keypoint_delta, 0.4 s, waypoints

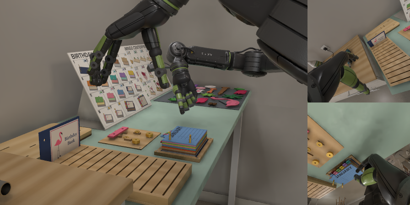R 99 260 1025, -2 39 -92, 32 87 37, 0, tips 15 36 124, 17 57 125, 6 44 65, -10 42 58, -22 41 52. L -37 91 559, 0 100 0, 96 0 -29, 96, tips 15 12 123, 21 -106 124, 4 -106 125, -13 -107 122, -28 -104 102. Base. Camera 331, 0 23 97, 100 -2 0

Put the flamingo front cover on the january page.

R448468472487507503471516511t500499500i500501500m500499504r500499506l501498506 L500500500 B500500500
